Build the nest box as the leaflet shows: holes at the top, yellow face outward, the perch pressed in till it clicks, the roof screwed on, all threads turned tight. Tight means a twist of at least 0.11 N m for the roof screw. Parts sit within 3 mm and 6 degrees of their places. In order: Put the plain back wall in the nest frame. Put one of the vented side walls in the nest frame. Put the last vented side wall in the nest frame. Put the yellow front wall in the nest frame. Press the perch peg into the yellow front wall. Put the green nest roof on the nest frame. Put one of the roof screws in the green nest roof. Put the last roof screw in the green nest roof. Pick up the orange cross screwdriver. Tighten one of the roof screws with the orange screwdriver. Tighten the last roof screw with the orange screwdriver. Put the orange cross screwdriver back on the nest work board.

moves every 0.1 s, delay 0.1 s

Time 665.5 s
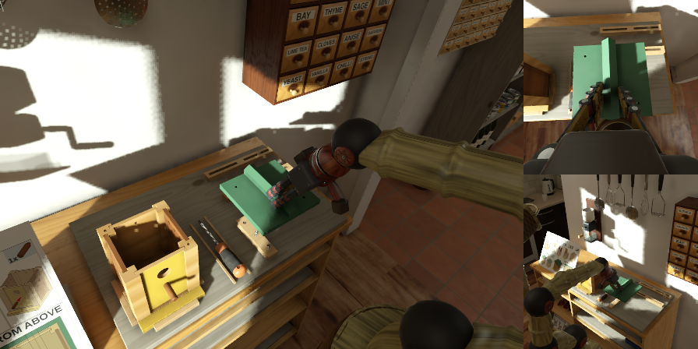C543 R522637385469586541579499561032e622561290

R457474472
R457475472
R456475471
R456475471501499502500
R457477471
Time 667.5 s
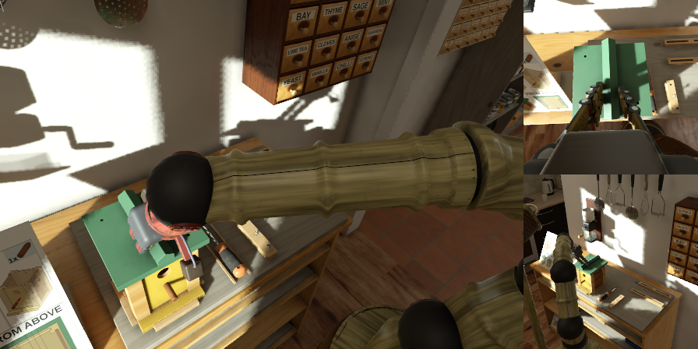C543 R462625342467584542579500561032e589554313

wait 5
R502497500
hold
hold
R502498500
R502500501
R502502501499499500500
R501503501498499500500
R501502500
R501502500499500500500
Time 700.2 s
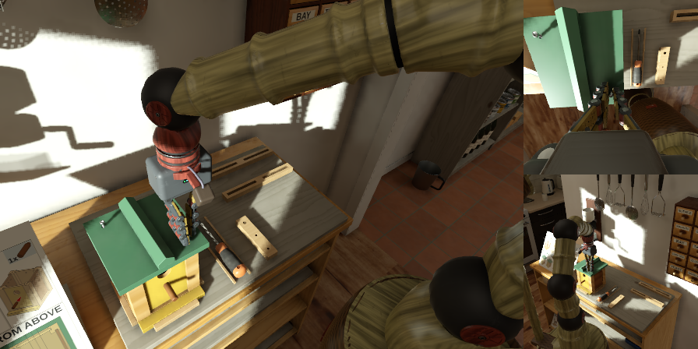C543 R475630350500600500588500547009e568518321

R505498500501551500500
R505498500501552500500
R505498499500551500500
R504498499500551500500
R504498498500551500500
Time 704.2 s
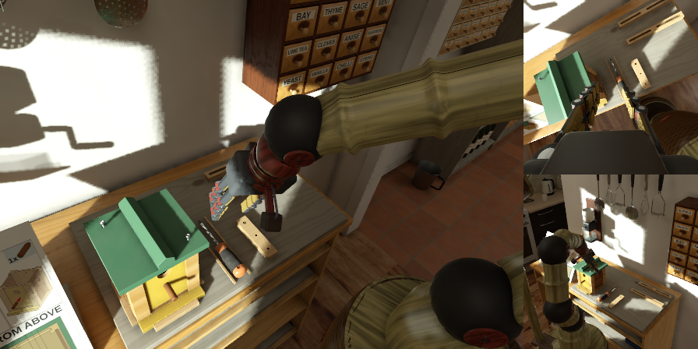C543 R497619357470587539590513542049e611516309

R510509503520467489500
R509510503521467488500
R508510503522468487500
R507511503522469486500
R506511503523470485500
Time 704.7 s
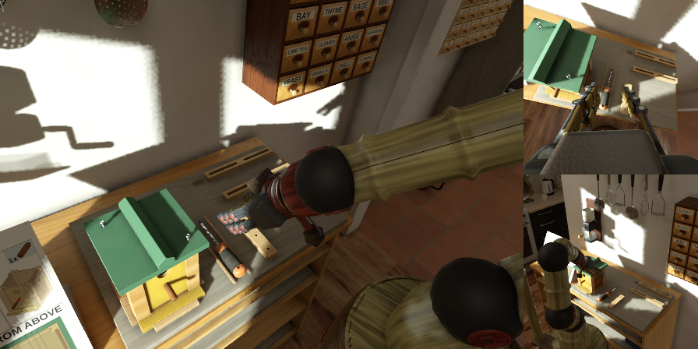C543 R501625358461577551550472582049e617519310

R505511503524471485500
R505511502524472484500
R505511502525473483500
R504510502526474482500
R503511502526475481500
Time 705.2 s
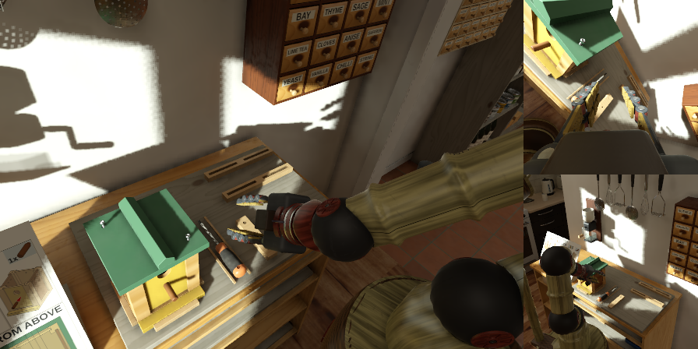C543 R502631359453565560500432573049e617522311

R502511501527476481500
R502512501527477480500
R502513501528479479500
R501513501529480479500
R500513501529481478500
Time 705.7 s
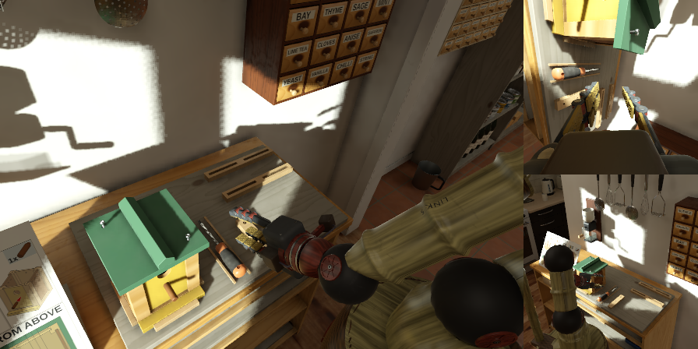C543 R503639360446548569447417516049e606526313

R500513501529483477500
R500513501529484477500
R499514500530485477500
R499515501530487476500
R499516501530488476500
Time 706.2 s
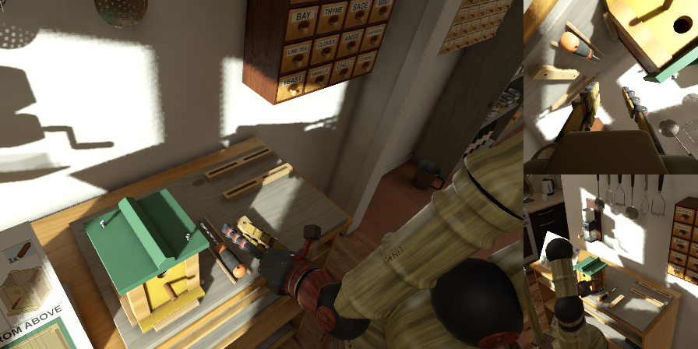C543 R502646360442532575424446464049e588528312

R499518501531489476500
R499520502531491476500
R498522503530493476500
R498523503526495479500
R499523503521496483500
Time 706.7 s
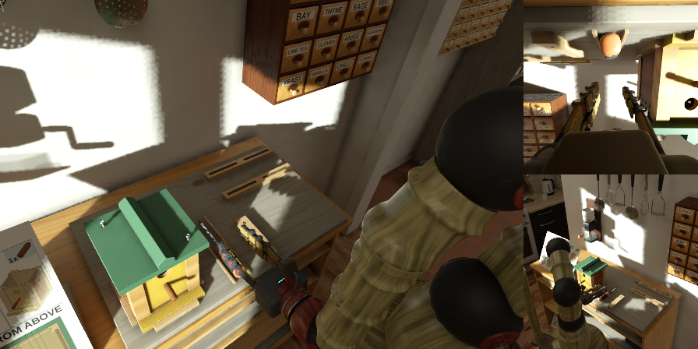C543 R499658362439513578423514438049e554546308

R500518503512498491500
R501513502504499497500
R501506501
hold
R501499500
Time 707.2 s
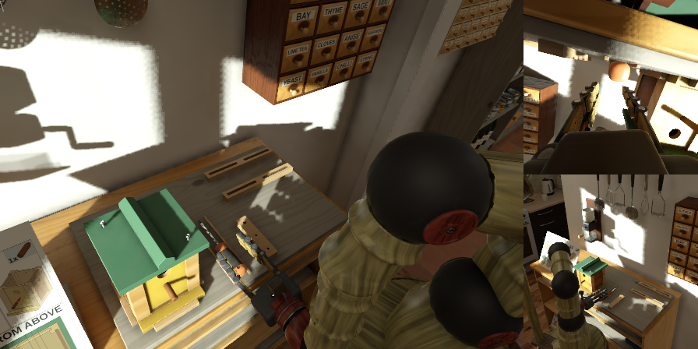C543 R499665363438509578426527438049e546555308

hold
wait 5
R498507503
R496515506
R496519506500500501500
R498517503500500501460
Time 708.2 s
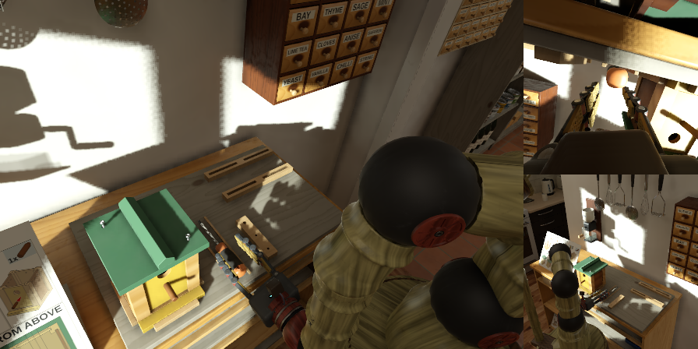C543 R497669364438509578426527439049e542560310

R501514501500500500460e481517500
R501510500500500500460e481513499
R501506500
hold
R503499500500500500460
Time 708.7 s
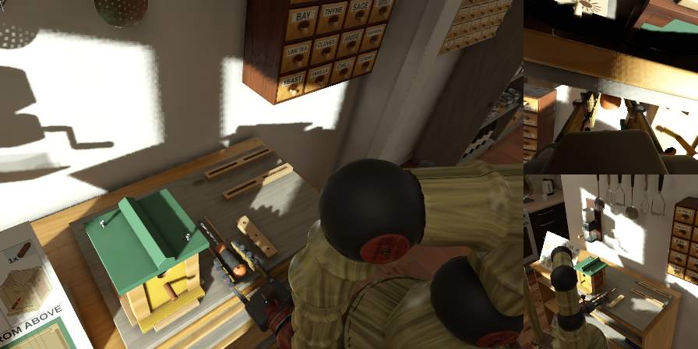C543 R497676364439509578426527439043e536566310

R502499500500500500463
hold
hold
hold
R501489499
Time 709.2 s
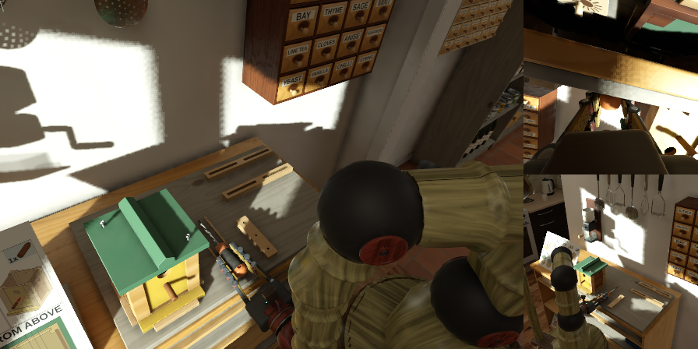C543 R497675365439508579425527439031e536566310

R501476499
R501463500497500499500
R501455501494501498500
R501448501490501496500
R501444501486501494500
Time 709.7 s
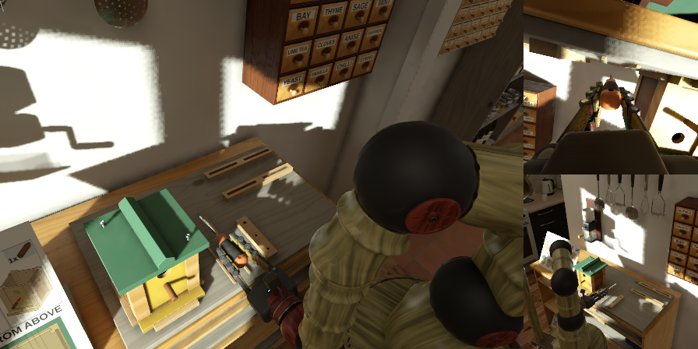C543 R497660364439515578426525437031e552542311

R502443501483502492500
R503445501481503491500
R502448500479503491500
R501451500479503491500e583470494
R499456499481503491500
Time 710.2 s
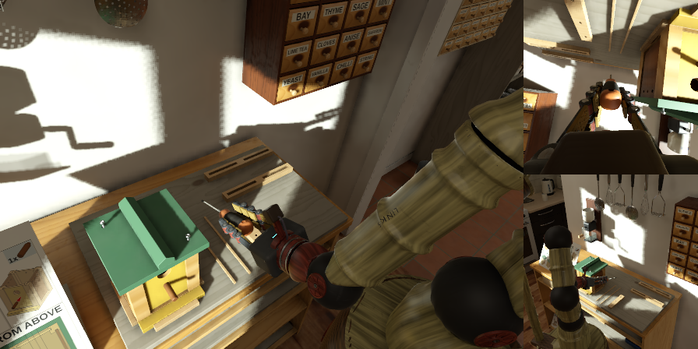C543 R498636364445545570428517433031e589515313

R499461498483502492500
R498466498484502492500
R498467499485503492500
R499468499486503492500
R499467498486503492500
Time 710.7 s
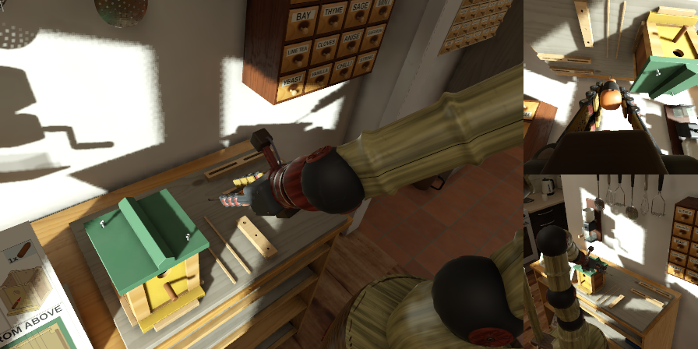C543 R497615363459574553427507432031e611504309

R498464497484504492500
R496461496482504490500
R493457494480504489500
R489453492480504488500
R483452487480505488500
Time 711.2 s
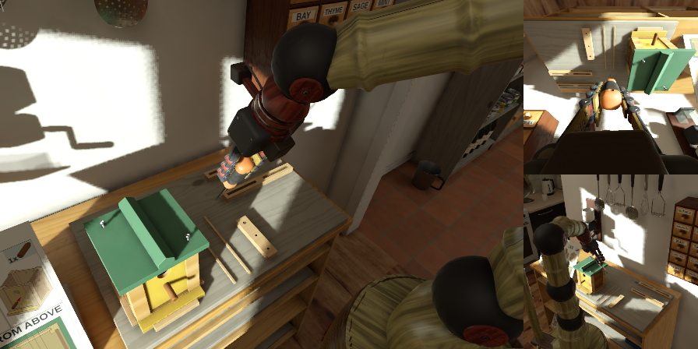C543 R496598362474591533423502436031e609503308

R476456483481505488500
R468468479483504489500
R464484478486503490500
R469503480489502493500
R478516485492502496500
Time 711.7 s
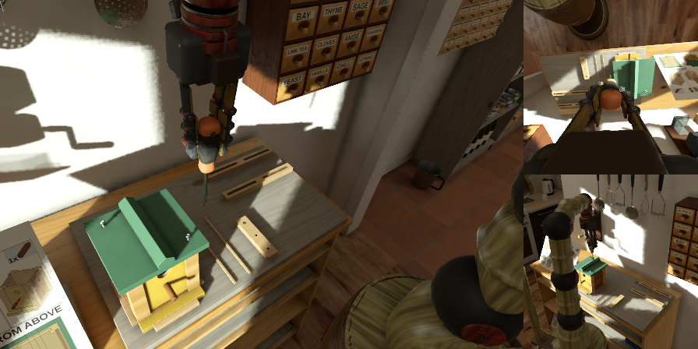C543 R483580353496600506419500441031e585502316

R491518492496501498500
R499513497
R501506499499500500500
R501501500
hold
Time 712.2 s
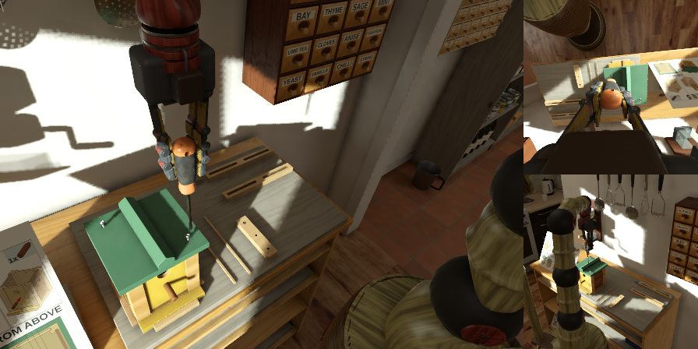C543 R477587348500600499418500443031e576504318

hold
hold
hold
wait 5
R500503503501500501500
R498508505502500502500
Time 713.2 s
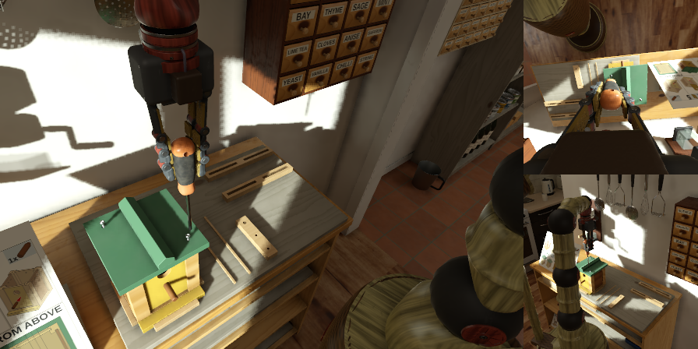C543 R476587348500600499418500443031e576504318

R498511505
R499508502
R501504501
hold
hold
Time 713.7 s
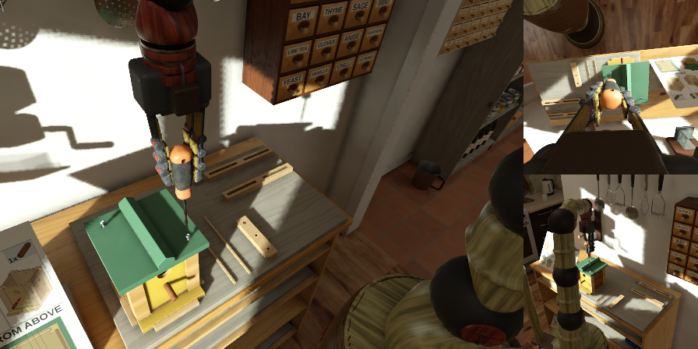C543 R475592350499600501418500443031e575504319

hold
hold
R503499499
R503500499
R503502500
R502502500
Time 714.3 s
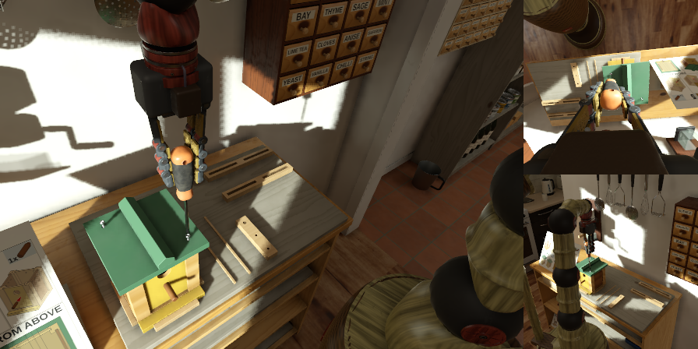C543 R475592350499600501418499443031e575504319

R501502500
R501502500
R502502500
R502501500
hold
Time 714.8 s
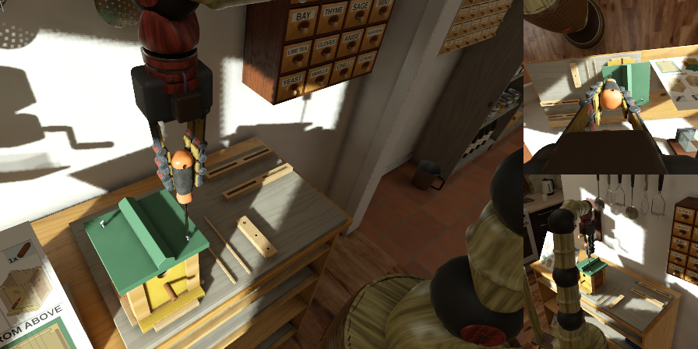C543 R475594350499600500418499443031e575504319

hold
R502501501
R502502501500504500500
R503502501500523500500
R503502500501543499500
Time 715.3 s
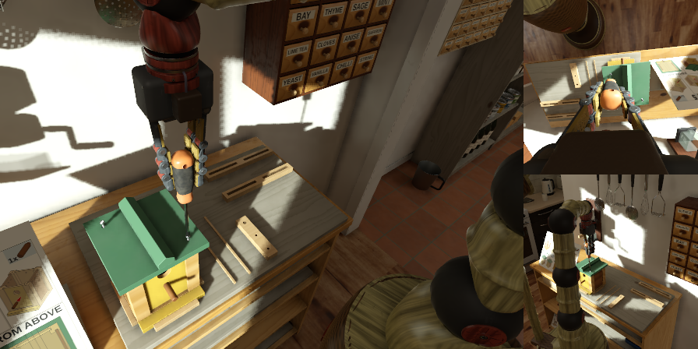C543 R475594350499600500415499447031e575504319

R503502500501554499500
R504502501500557499500
R505501501500557500500
R505501500500557500500
R503501498501557499500
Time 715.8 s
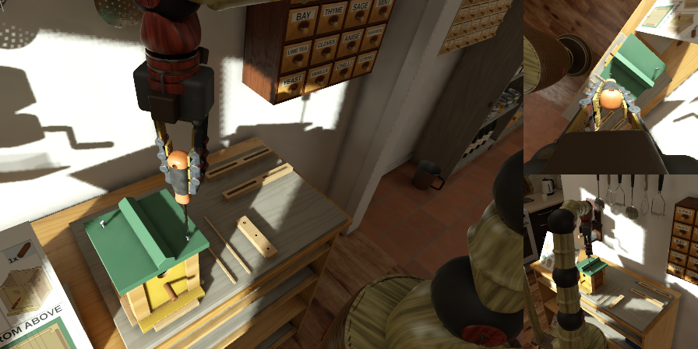C543 R476594350500600501408499539031e575504319

R503501499500557499500
R502501499500557499500
R503501499500558500500
R503501498500558500500
R502501497501557500500
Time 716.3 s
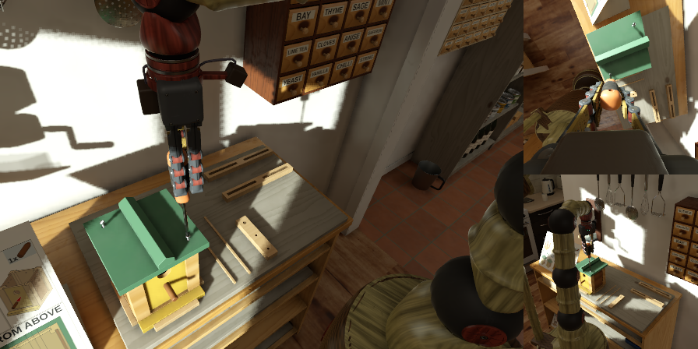C543 R477594349501600500475500597031e575504319

R502501497501557500500
R501501499500557500500
R501501499500557500500
R500501499500557500500
R500501498501557500500
